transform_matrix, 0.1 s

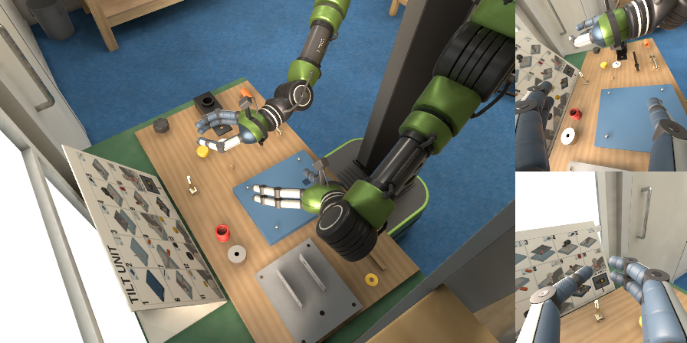R 659 -80 226, 86 -50 -10, -50 -87 1, 22, tips 0 -20 145, 12 19 147, -12 19 147. L 583 133 209, 17 -87 -47, -94 -1 -34, 126, tips 0 75 145, 12 -74 147, -12 -74 147. Base. Camera 853 457 886, -30 -47 -83, -82 58 -4
right matrix: 0.091 -0.501 0.861 0.659 -0.046 -0.865 -0.499 -0.080 0.995 0.005 -0.102 0.226; gripper: 0.022; thumb: 0.000 -0.020 0.145; index: 0.012 0.019 0.147; middle: -0.012 0.019 0.147
left matrix: -0.293 -0.940 0.174 0.583 -0.498 -0.006 -0.867 0.133 0.816 -0.341 -0.466 0.209; gripper: 0.126; thumb: 0.000 0.075 0.145; index: 0.012 -0.074 0.147; middle: -0.012 -0.074 0.147
base: 0.000 0.000 0.000

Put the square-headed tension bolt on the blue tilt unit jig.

right matrix: 0.091 -0.501 0.860 0.658 -0.047 -0.865 -0.499 -0.081 0.995 0.005 -0.103 0.226; index: 0.012 0.019 0.146; middle: -0.012 0.019 0.146
left matrix: -0.293 -0.940 0.174 0.583 -0.499 -0.005 -0.866 0.133 0.815 -0.341 -0.468 0.209
base: 0.023 0.029 -0.036
